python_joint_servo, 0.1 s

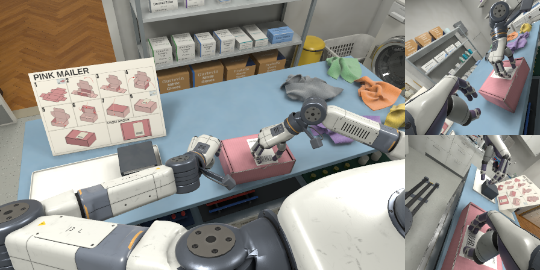R joints 43 37 -57 99 75 -64 -35, 487 -74 89, 0 0 -100, 14 99 0, 37, tips 15 20 124, 24 73 125, 6 72 125, -10 40 66, -22 39 59. L joints 60 63 -90 132 7 -41 69, 466 120 166, 32 -20 -93, -77 51 -38, 23, tips 15 -28 125, 24 -65 125, 6 -66 125, -10 -40 66, -22 -39 59. Torso joints 822. Base. Camera -34 267 833, 66 -15 -74, -21 -98 1
right.servo_j([0.754, 0.641, -1.003, 1.736, 1.309, -1.121, -0.618])
right.gripper.move(0.037)
right.move_thumb(0.015, 0.020, 0.124)
right.move_index(0.024, 0.073, 0.125)
right.move_middle(0.006, 0.072, 0.125)
right.move_ring(-0.010, 0.040, 0.066)
right.move_little(-0.022, 0.039, 0.059)
left.servo_j([1.040, 1.094, -1.575, 2.303, 0.115, -0.721, 1.199])
left.gripper.move(0.023)
left.move_thumb(0.015, -0.028, 0.125)
left.move_index(0.024, -0.065, 0.125)
left.move_middle(0.006, -0.066, 0.125)
left.move_ring(-0.010, -0.040, 0.066)
left.move_little(-0.022, -0.039, 0.059)
torso.move(0.822)
base.move(0.000, 0.000, 0.000)

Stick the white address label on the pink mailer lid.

right.servo_j([0.758, 0.691, -0.978, 1.807, 1.310, -1.141, -0.550])
right.gripper.move(0.066)
right.move_thumb(0.015, 0.007, 0.124)
right.move_index(0.023, 0.088, 0.125)
right.move_middle(0.006, 0.089, 0.126)
right.move_little(-0.021, 0.039, 0.060)
left.servo_j([1.041, 1.095, -1.575, 2.309, 0.114, -0.725, 1.199])
left.gripper.move(0.059)
left.move_thumb(0.015, -0.009, 0.125)
left.move_index(0.024, -0.084, 0.125)
left.move_middle(0.006, -0.084, 0.125)
left.move_little(-0.021, -0.039, 0.059)
